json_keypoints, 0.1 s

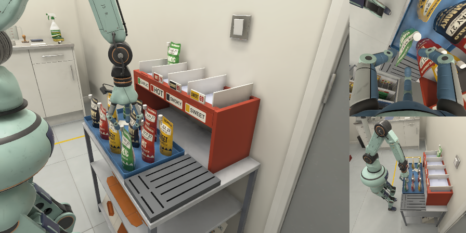R 328 -98 192, 1 0 -100, 100 0 1, 52, tips 0 -34 146, 29 17 147, -29 17 147. Base. Camera 57 -773 571, 52 73 -44, 82 -58 2
{"arm": {"points": [327.7, -97.9, 311.7, 292.3, -98.0, 191.5, 364.4, -98.1, 191.9], "thumb": [0.0, -34.2, 146.4], "index": [29.5, 17.1, 146.6], "middle": [-29.2, 17.4, 146.7]}, "base": [0.0, 0.0, 0.000]}

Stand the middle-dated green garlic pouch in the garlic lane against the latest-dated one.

{"arm": {"points": [329.0, -97.5, 300.2, 292.8, -96.0, 180.3, 364.7, -98.3, 180.1], "thumb": [0.0, -34.6, 146.7], "index": [29.6, 16.6, 146.4], "middle": [-29.0, 17.2, 146.7]}, "base": [0.1, 0.1, 0.000]}
